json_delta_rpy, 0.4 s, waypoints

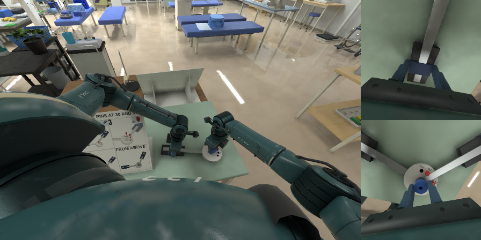R 463 77 54, 0 0 -100, 95 -30 0, 33. L 377 251 20, -7 14 -99, -89 -45 0, 57. Base. Head 31 49. Camera 96 41 647, 56 34 -75, 52 -85 0

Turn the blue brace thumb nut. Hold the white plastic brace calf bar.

{"right": {"position": {"x": 0.2, "y": -0.4, "z": 0.0}, "rotation": {"roll": 0.0, "pitch": 0.0, "yaw": -2.5}, "grip": 0.21}, "left": {"position": {"x": 0.1, "y": -0.2, "z": 0.0}, "rotation": {"roll": 0.0, "pitch": 0.0, "yaw": 0.1}, "grip": 0.44}, "base": {"forward": -0.1, "left": 0.1, "turn_left": 0.0}, "head": {"pan": -0.1, "tilt": -0.1}}
